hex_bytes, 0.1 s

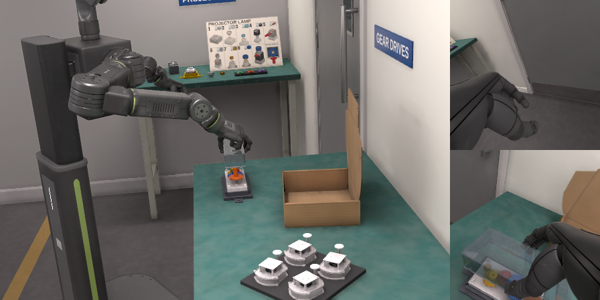R -18 580 1700, -3 92 39, 100 0 7, 53, tips 13 6 105, 19 71 105, 5 71 105, -8 35 47, -18 35 43. L -216 606 2392, 28 91 -29, -70 -1 -72, 13, tips 13 -21 105, 13 -58 105, 5 -37 62, -9 -34 55, -18 -33 50. Base. Camera 708, -2 32 95, 100 7 0

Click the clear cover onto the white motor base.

7D97FA85A800800800876800800800800800800800800800800800800800800800800800800800800800D58800800800800800800800800800800800800800800800800800800
